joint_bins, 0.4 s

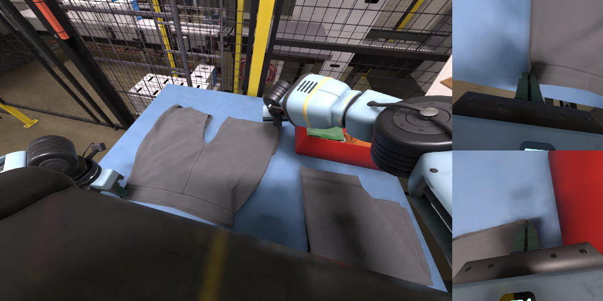R joints 118 -1 -121 49 -97 62 -126, 704 -82 27, 41 -22 -89, 1 -97 24, 3. L joints -23 68 34 140 72 -85 42, 269 388 22, 2 -11 -99, 12 -99 12, 3. Torso joints 400. Base. Head 14 54. Camera 187 18 494, 56 14 -81, 25 -97 0

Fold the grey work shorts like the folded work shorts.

125 126 127 125 127 126 129 1 128 128 128 128 128 128 128 11 128 128 128 128 128 128
